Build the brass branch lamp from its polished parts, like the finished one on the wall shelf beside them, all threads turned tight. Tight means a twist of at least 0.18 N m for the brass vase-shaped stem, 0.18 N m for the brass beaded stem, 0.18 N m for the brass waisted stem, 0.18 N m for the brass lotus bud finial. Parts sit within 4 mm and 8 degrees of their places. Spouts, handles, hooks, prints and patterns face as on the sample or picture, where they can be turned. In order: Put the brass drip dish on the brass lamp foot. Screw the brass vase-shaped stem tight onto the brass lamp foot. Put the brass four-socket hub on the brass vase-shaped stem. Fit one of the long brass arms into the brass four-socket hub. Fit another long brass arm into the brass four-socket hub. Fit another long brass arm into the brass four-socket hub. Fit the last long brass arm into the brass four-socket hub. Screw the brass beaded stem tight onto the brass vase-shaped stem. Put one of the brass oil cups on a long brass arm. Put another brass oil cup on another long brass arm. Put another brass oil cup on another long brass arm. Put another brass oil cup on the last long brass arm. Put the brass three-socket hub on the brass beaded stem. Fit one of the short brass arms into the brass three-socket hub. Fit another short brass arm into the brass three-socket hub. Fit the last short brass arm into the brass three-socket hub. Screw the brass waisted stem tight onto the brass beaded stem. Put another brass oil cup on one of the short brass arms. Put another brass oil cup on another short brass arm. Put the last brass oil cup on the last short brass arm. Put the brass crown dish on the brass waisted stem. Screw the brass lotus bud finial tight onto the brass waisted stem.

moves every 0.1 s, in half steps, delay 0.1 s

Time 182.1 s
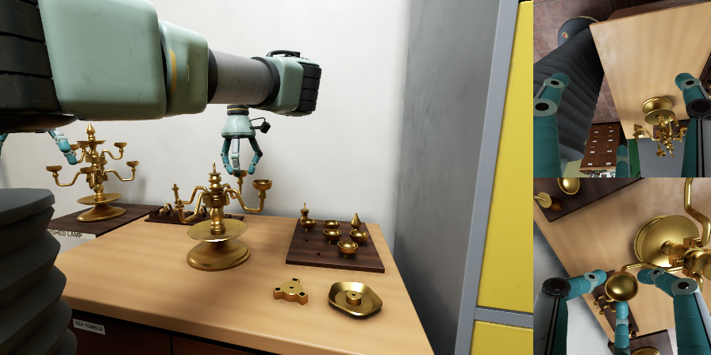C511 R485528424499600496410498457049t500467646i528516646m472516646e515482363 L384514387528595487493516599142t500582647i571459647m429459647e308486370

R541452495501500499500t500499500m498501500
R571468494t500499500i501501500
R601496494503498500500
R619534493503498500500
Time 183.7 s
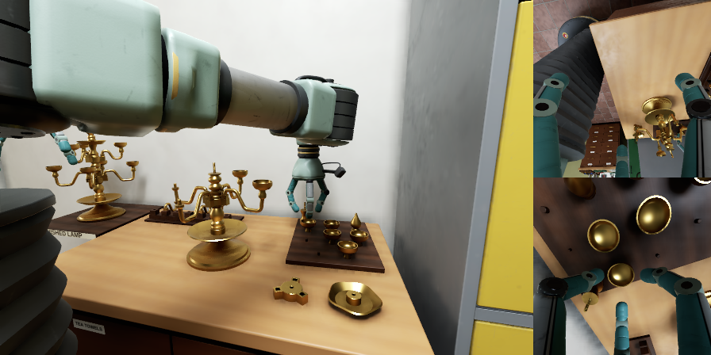C511 R533558423500600500410500456055t500465646i531518646m469517646e527496352 L384514387528595487493515599142t500582647i571459647m429459647e308486370

hold
hold
R497502497
R497508497
R497522497
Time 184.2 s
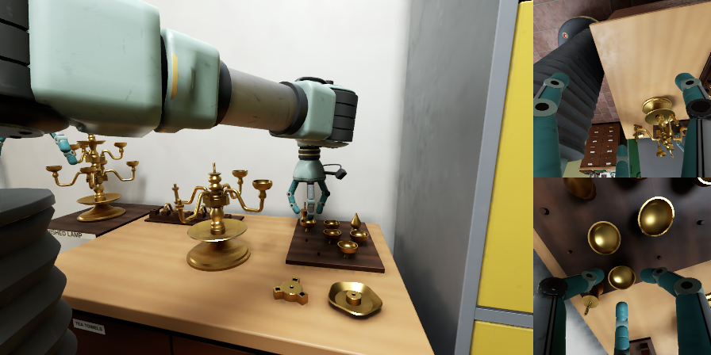C511 R533558423500600500410500456055t500465646i531518646m469517646e527496352 L384514387528595487493515599142t500582647i571459647m429459647e308486370

R496532498
R496536498
R496532498t500504500i497498500m503499500
Rm504498500
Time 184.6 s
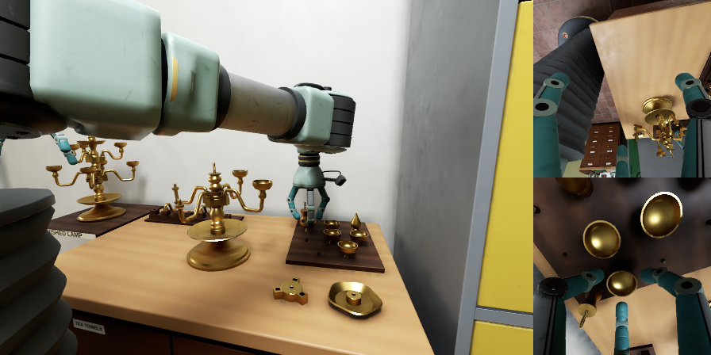C511 R533563423500600500410500456055t500465646i531518646m469517646e527499352 L384514387528595487493515599142t500582647i571459647m429459647e308486370

Rt500504500i497498500
Rt500504500i496498500m503498500
Rt500504500m503498500
Rt500504500i497498500m503498500
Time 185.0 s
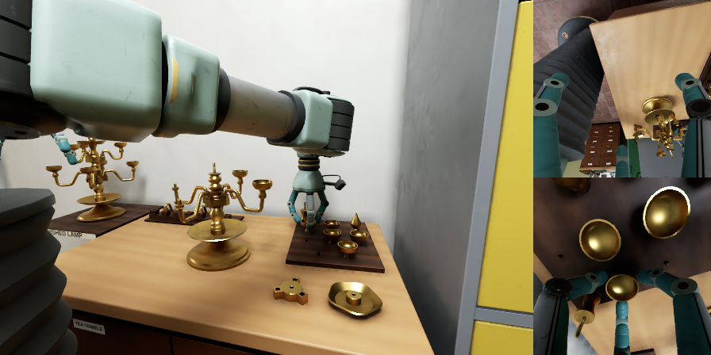C511 R533565423500600500410500456044t500470646i526515646m473515646e526500352 L384514387528595487493515599142t500582647i571459647m429459647e308486370

Rt500501500i500500501m500500501
Rt500508497i490494496m510495496
Rt500516493i480488490m520489490
Rt500518492i477487488m522487488
Rt500516493i480488490m519489491
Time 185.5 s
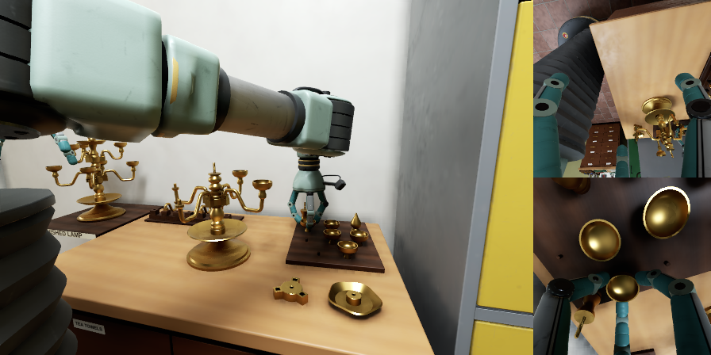C511 R533566423500600500410500456038t500474646i524514646m477513645e526500352 L384514387528595487493515599142t500582647i571459647m429459647e308486370

R496494496t500515494
R496488496
R493472495
R485452495
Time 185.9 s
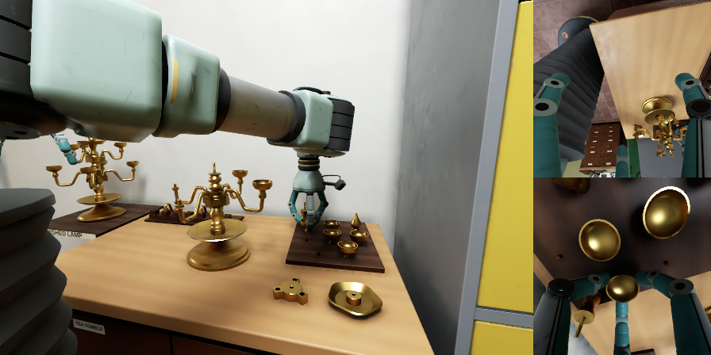C511 R533565423500600500410500456037t500474645i523514645m477513645e526500352 L384514387528595487493515599142t500582647i571459647m429459647e308486370

R465424492
R444402486i481488491m518490492
R419380483499500499500
R402370479
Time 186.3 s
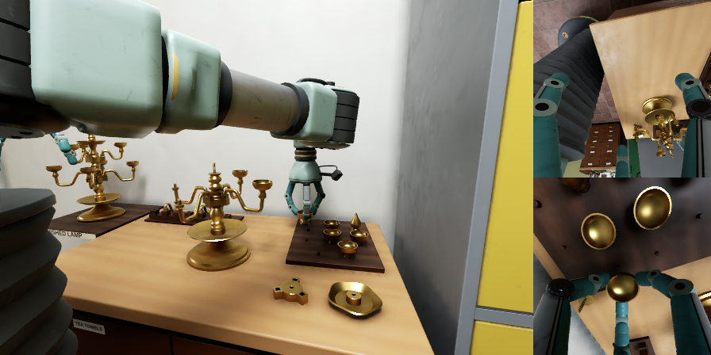C511 R530557423500600500410500456037t500474645i523514645m477513645e528496351 L384514387528595487493516599142t500582647i571459647m429459647e308486370

R388364479
R383364477499500499500
R376368475
R371374475e468444533
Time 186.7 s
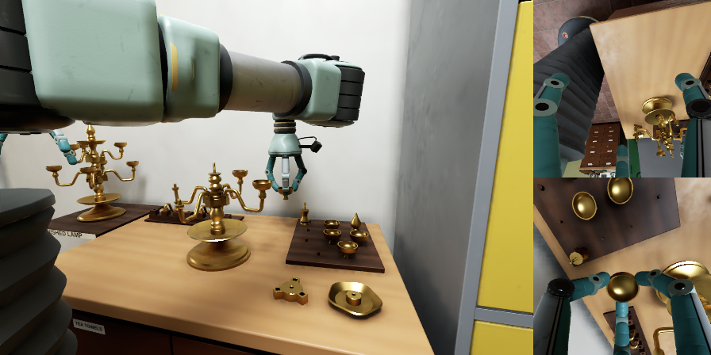C511 R515538420501600500410501456037t500474645i523514645m477513645e529487351 L384514387528595487493516599142t500582647i571459647m429459647e308486370

R361388473499500499500i482488491m517491492e460452537
R351406471
R341434470
R333458469499500499500
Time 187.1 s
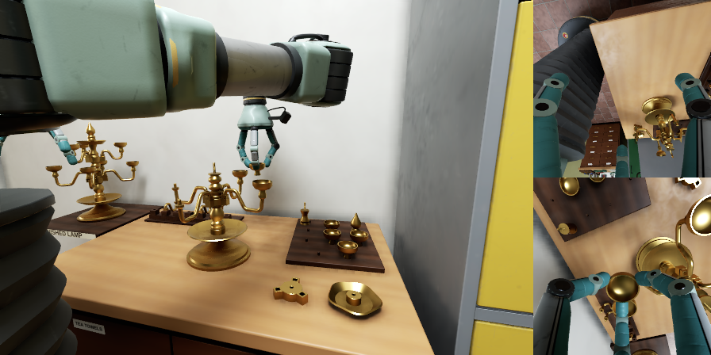C511 R495521417502600500410501456037t500474645i523514645m477513645e524479355 L384514387528595487493516599142t500582647i571459647m429459647e308486370

R327480466e427490562
R324492466499502499500e418496565
R329502468e413502564
R340508468
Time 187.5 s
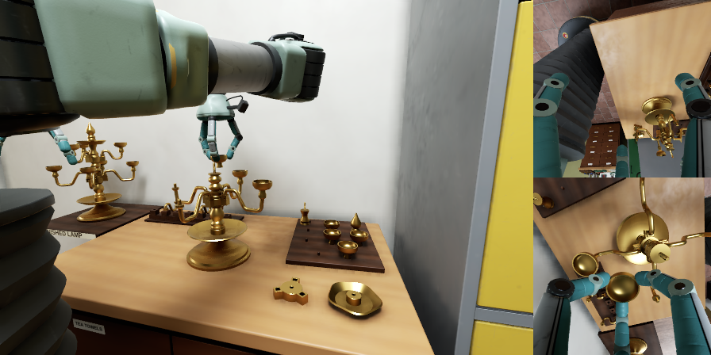C511 R470516412503600499410502456037t500474645i523514645m477513645e515476363 L384513387528595487493516599142t500582647i571459647m429459647e308486370

R369514474
R400518478
R438516486
R468512492
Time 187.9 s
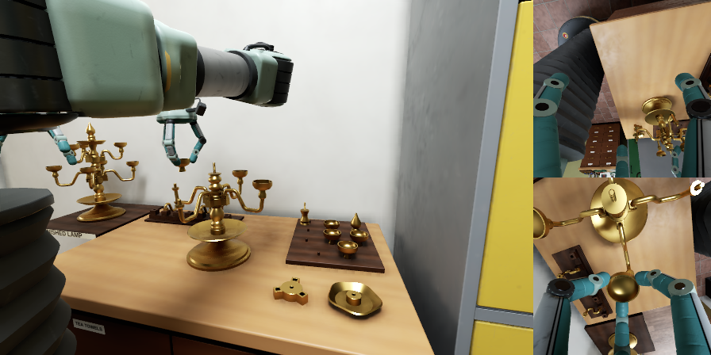C511 R449518409503600499410502457037t500474645i523514645m477513645e503478371 L383514387528595487493516599142t500582647i571459647m429459647e308486370

R487506495
R496502496500500500500
hold
hold
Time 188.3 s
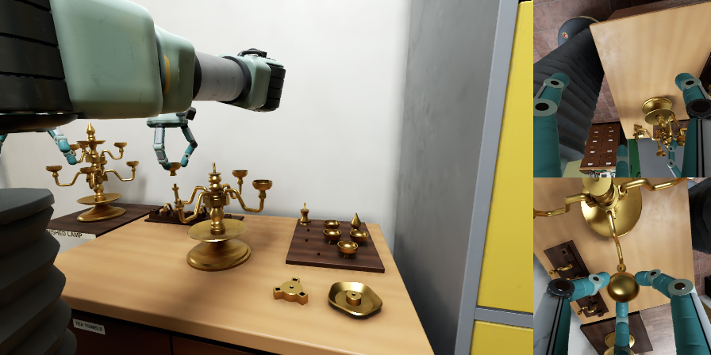C511 R445520408503600499410502457037t500474645i523514645m477513645e501479373 L384514387528595487493515599142t500582647i571459647m429459647e308486370

hold
hold
R501496499
R503496497
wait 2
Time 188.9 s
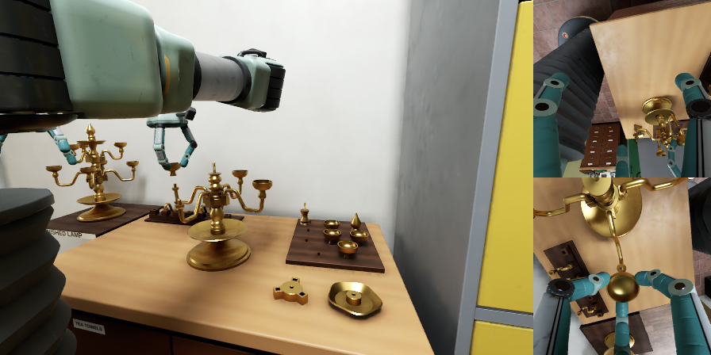C511 R445520408503600499410502457037t500474645i523514645m477513645e501479373 L384514387528595487493516599142t500582647i571459647m429459647e308486370

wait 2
R500502497
R501508499i483487491m516490493
R501516499
R501520499
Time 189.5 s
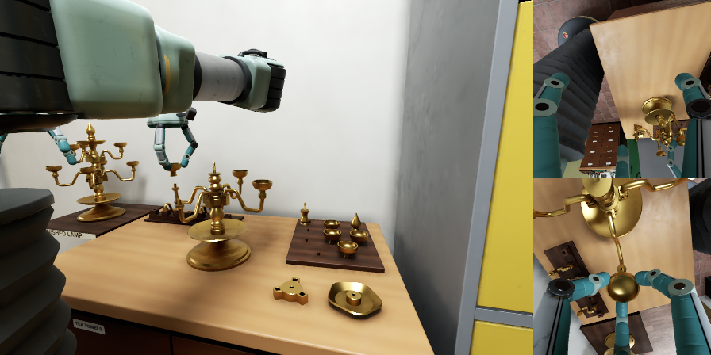C511 R445521408503600499410502457037t500474645i524513645m477513645e501480372 L384514387528595487493515599142t500582647i571459647m429459647e308486370

R501520499
R500520497
R500520497
R500520497
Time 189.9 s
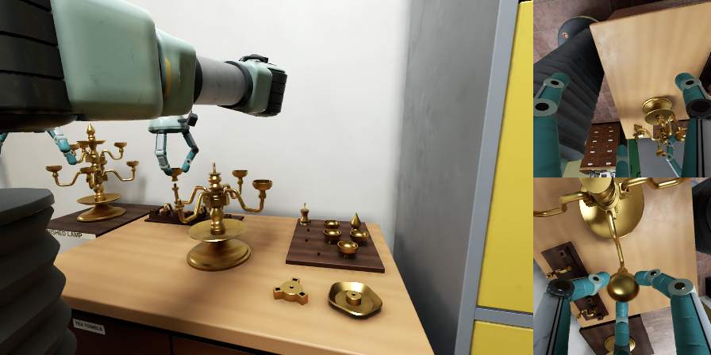C511 R445524408503600499410502457037t500474645i524513645m477513645e501482372 L384514387528595487493515599142t500582647i571459647m429459647e308486370

R500520497
R500516497
R500510497
R500504497
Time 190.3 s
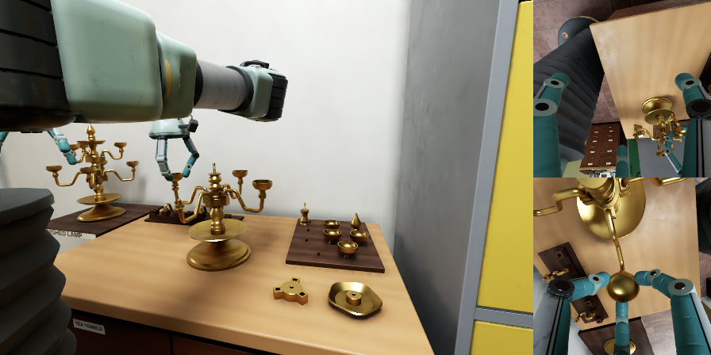C511 R445527408503600499410502457037t500474645i524513645m477513645e502484372 L384514387528595487493515599142t500582647i571459647m429459647e308486370

hold
hold
hold
Rt500507497i491493496m508495497
Rt500501500i499500500m501500500
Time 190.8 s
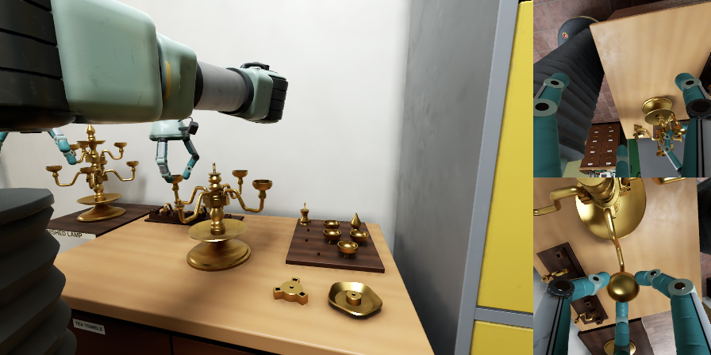C511 R445528408503600499410502457037t500474645i524513645m477513645e502485372 L384514387528595487493515599142t500582647i571459647m429459647e308486370

R500498497500498500500t500499500i501501500m499501500
Rt500497500i502501500m498501500
R500496497t500496500i503501500m497501500
R500490497500502500500t500500499i500499500m500499500
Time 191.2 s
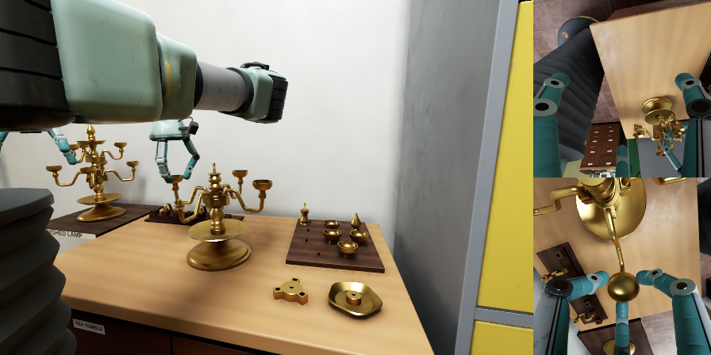C511 R445528408503600499410502456042t500471646i526515646m475514646e502485372 L384514387528595487493515599142t500582647i571459647m429459647e308486370

R502474496t500496500i503502500m497502500
R509456495t500496501i503502501m496503501
R530438488t500495501i504503500
R559428484
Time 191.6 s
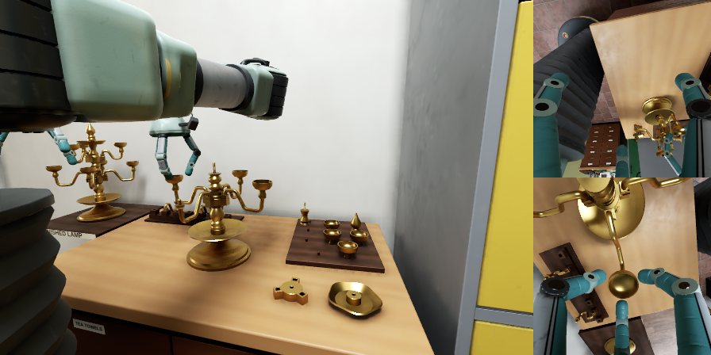C511 R446525408503600499410502457050t500467646i529516646m471516646e502483372 L384514387528595487493516599142t500582647i571459647m429459647e308486370

R596430474i502501500
R629442466m499501500
R653460459501500501500
R667478457
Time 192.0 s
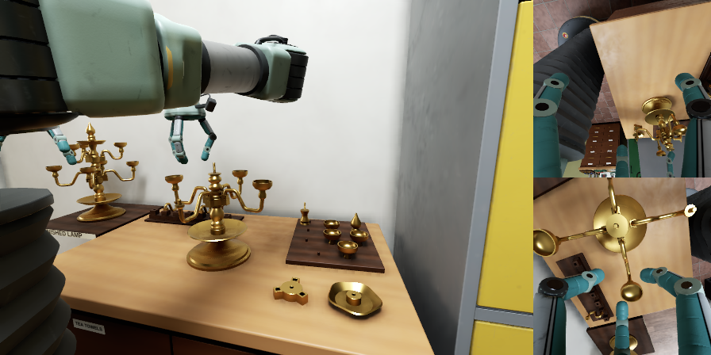C511 R460515405503600499410502457054t500465646i531518646m470518647e510476366 L383514387528595487493516599142t500582647i571459647m429459647e308486370

R672498456
R672516456
R670530454500500500500
R669540456
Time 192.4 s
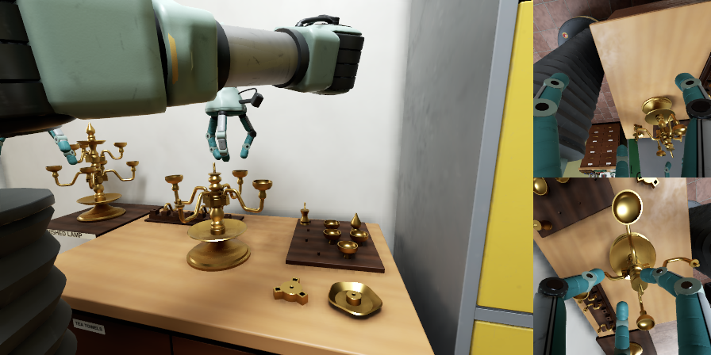C511 R485515399502600500410502457055t500465646i531518646m469518647e528475351 L384514387528595487493515599142t500582647i571459647m429459647e308486370

R664552457500500500500
R657566458500500500500
R649584461
R642598462501500501500
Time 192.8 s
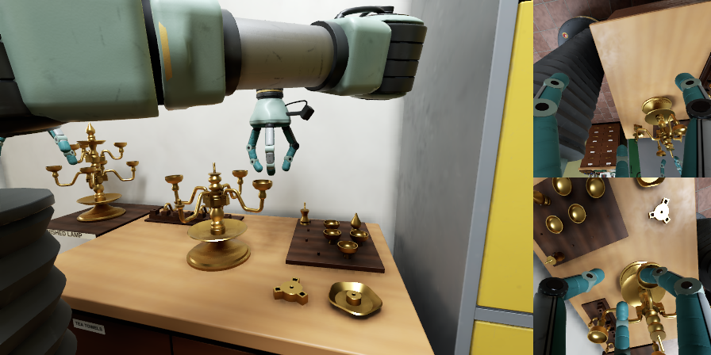C511 R510523393501600499410501457055t500465646i531518646m469518647e540480334 L384514387528595487493515599142t500582647i571459647m429459647e308486370

R637608463
R633612464
R629614466
R622610467
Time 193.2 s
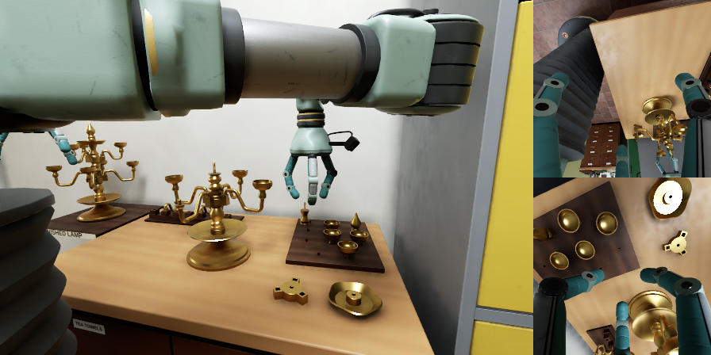C511 R531540388500600500410500457055t500465646i531518646m469518647e546486320 L384514387528595487493515599142t500582647i571459647m429459647e308486370

R603598470
R582580476
R553554484
R529532490
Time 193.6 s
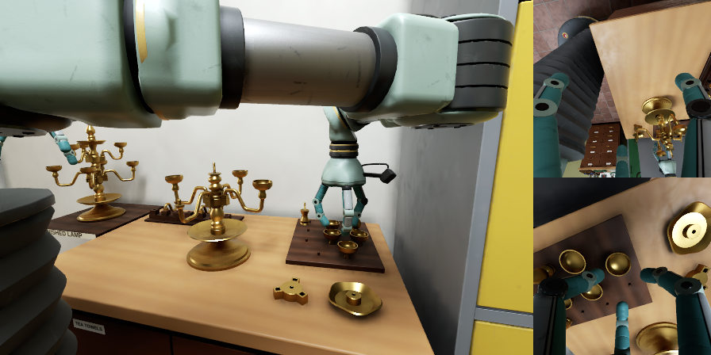C511 R546555384500600500410500457055t500465646i531518646m469518647e547490314 L384514387528595487493515599142t500582647i571459647m429459647e308486370

R512514495
hold
hold
R497498497
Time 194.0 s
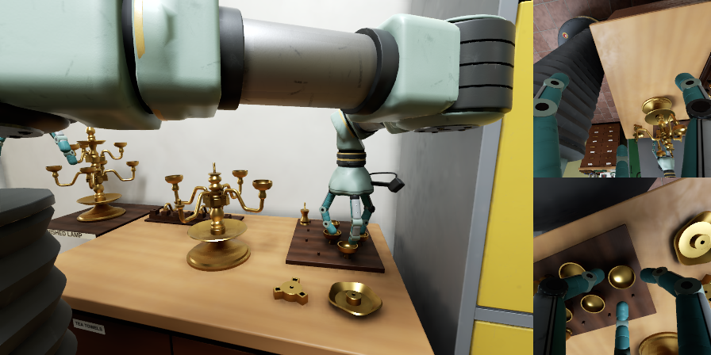C511 R549558383501600500410500457055t500465646i531518646m469518647e548490313 L384514387528595487493515599142t500582647i571459647m429459647e308486370

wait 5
R496496498
hold
hold
hold
hold
R497500497
R497508497
R499522499501500501500
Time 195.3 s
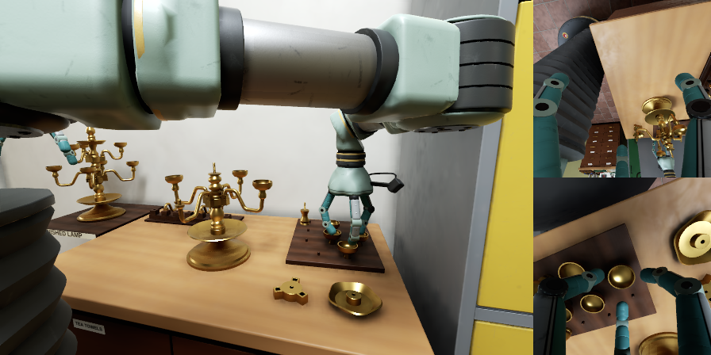C511 R549558383501600500410500457055t500465646i531518646m469518647e548491313 L384514387528595487493515599142t500582647i571459647m429459647e308486370

R499534499
R499536499
R499532499t500504500i497498500m504498500
R497520497i496498500m504497500
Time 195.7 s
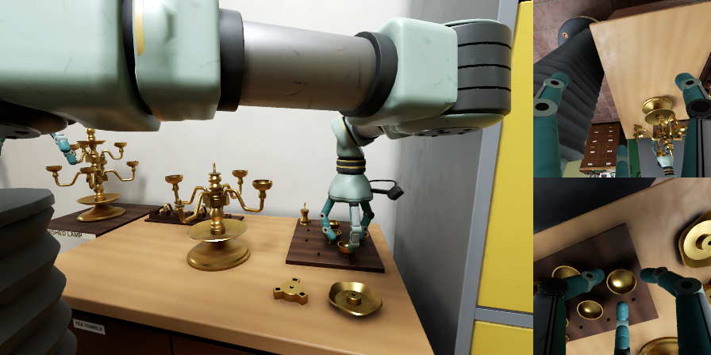C511 R549562383500600500410500457055t500465646i531518646m469518647e548491313 L384514387528595487493515599142t500582647i571459647m429459647e308486370

Rt500504500m504497500
Rt500504500i496498500m504497500
Rt500504500i496498500m504498500
Rt500504500
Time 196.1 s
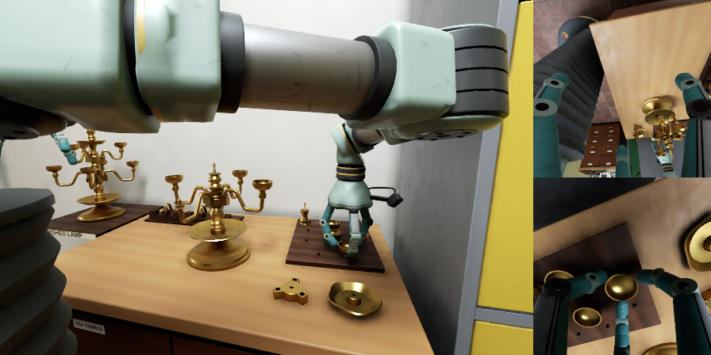C511 R549565383500600500410500457045t500470646i527515646m474515647e547492313 L384514387528595487493515599142t500582647i571459647m429459647e308486370

Rt500503499i496498499m505497498
Rt500511496i487492494m515492493
Rt500517493i479488490m522487489
R499494499t500515494i482489491m519489491
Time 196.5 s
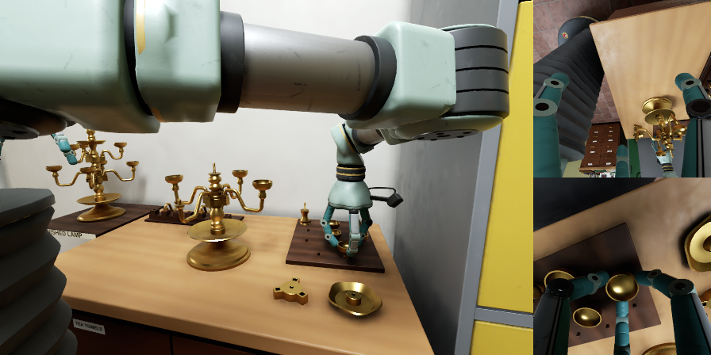C511 R549565383500600500410500457039t500472646i524514646m477513646e547492313 L384514387528595487493515599142t500582647i571459647m429459647e308486370

R497488497t500514494i483490492m517490492
R494472497t500513495i484491493m516491493
R485452495i485491493m515491493
R465424492t500512495
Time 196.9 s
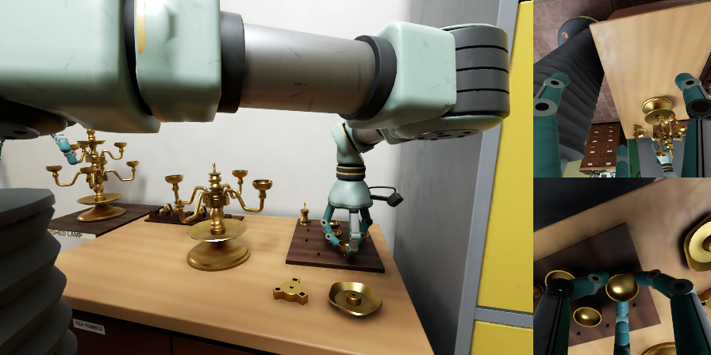C511 R549565383500600500410500457037t500473646i523513646m478513646e548492313 L384514387528595487493515599142t500582647i571459647m429459647e308486370

R442400488
R417382484500502500500
R400370480
R389366477t500513495
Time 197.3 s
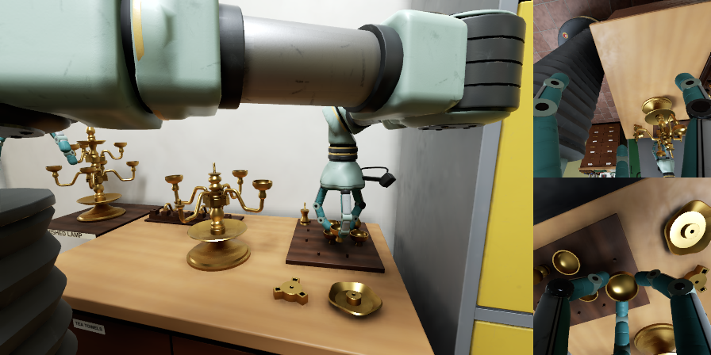C511 R543553382500600501410500457037t500473646i523513646m478513646e548489311 L384514387528595487493516599142t500582647i571459647m429459647e308486370

R382364475501502499500
R376366475
R372372474
R365386472
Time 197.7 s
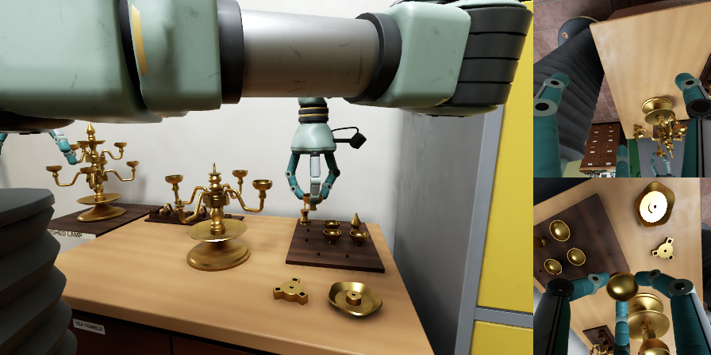C511 R526533379500600501409501458037t500473646i523513646m478513646e548486312 L384514387528595487493516599142t500582647i571459647m429459647e308486370

R355404470500502500500
R344432470
R336458467501502499500e464480593
R329480465e452486607
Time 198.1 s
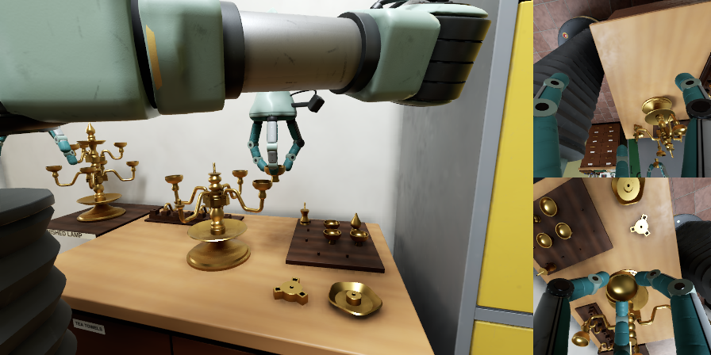C511 R505518376501600502409502459037t500473646i523513646m478513646e545482322 L384514387528595487493516599142t500582647i571459647m429459647e308486370

R326494465503502500500
R329506465
R340512468501502501500
R368516472
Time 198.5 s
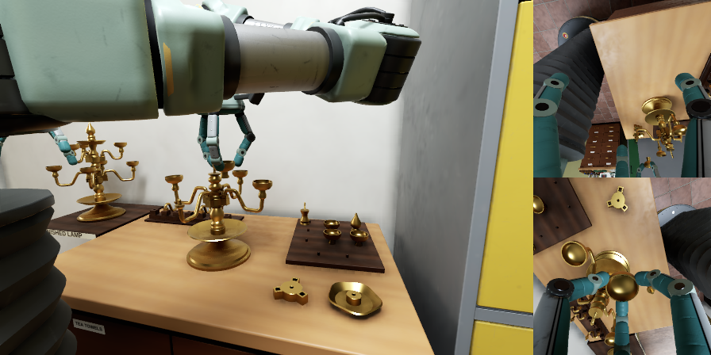C511 R480516371502600503408503460037t500473646i523513646m478513646e537480338 L384514387528595487493516599142t500582647i571459647m429459647e308486370

R400520478
R438518483
R466514490
hold
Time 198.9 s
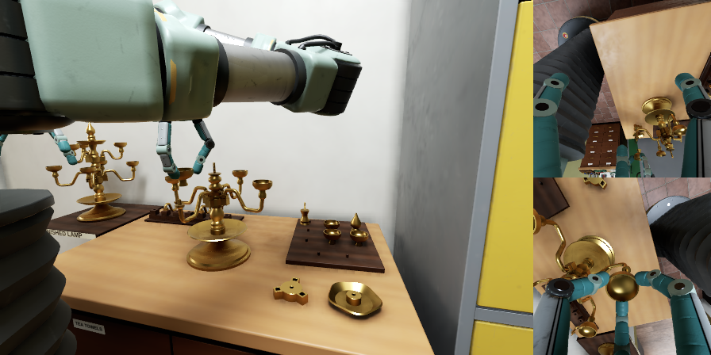C511 R463519368502600504408503461037t500473646i523513646m478513646e526483353 L384514387528595487493516599142t500582647i571459647m429459647e308486370

Ri485490493
hold
hold
R497502497
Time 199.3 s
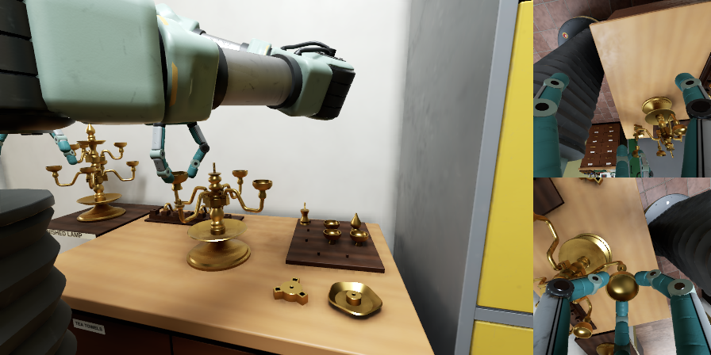C511 R461520367501600504408503461037t500473646i523513646m478513646e525484354 L384513387528595487493515599142t500582647i571459647m429459647e308486370

R499506499
R499514499
R500520497
R500522497
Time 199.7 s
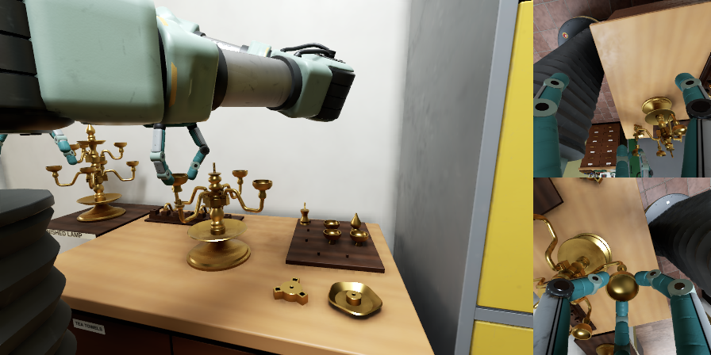C511 R461521368501600504408502461037t500473646i523513646m478513646e525485354 L384514387528595487493516599142t500582647i571459647m429459647e308486370

R499520499
R499520499
R499520499
R499518499
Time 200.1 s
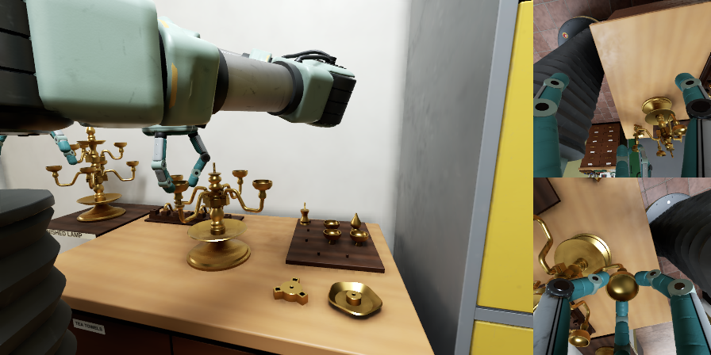C511 R461525368501600503408502460037t500473646i523513646m478513646e526487354 L384514387528595487493515599142t500582647i571459647m429459647e308486370

R499516499
hold
hold
hold
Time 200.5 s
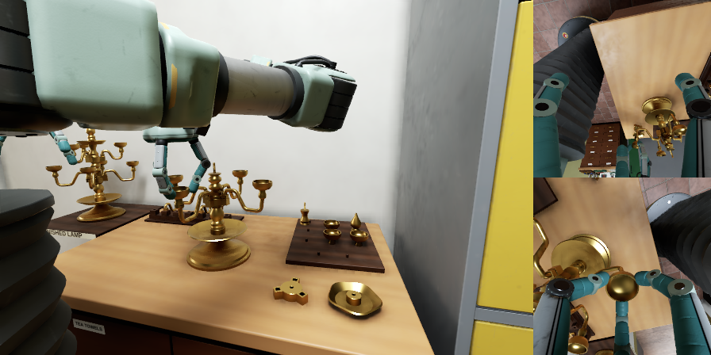C511 R461528368501600503408502461037t500473646i523513646m478513646e526489354 L384514387528595487493515599142t500582647i571459647m429459647e308486370

Ri486489493
hold
hold
hold
